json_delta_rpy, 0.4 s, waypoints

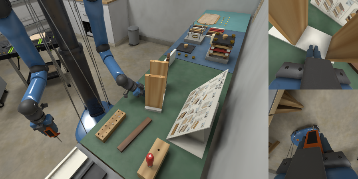R 380 -260 846, 0 0 -100, -14 -99 0, 46. L 410 374 843, 33 66 -67, 90 -44 0, 6. Base. Camera 983 43 1557, -66 27 -70, 43 90 -7

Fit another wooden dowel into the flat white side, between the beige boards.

{"right": {"position": {"x": 1.3, "y": 0.9, "z": 0.6}, "rotation": {"roll": -0.1, "pitch": 0.1, "yaw": 0.0}, "grip": 0.39}, "left": {"position": {"x": 0.1, "y": 0.0, "z": -12.6}, "rotation": {"roll": -0.8, "pitch": 0.5, "yaw": -0.1}, "grip": 0.00}, "base": {"forward": 0.2, "left": -0.1, "turn_left": 0.0}}
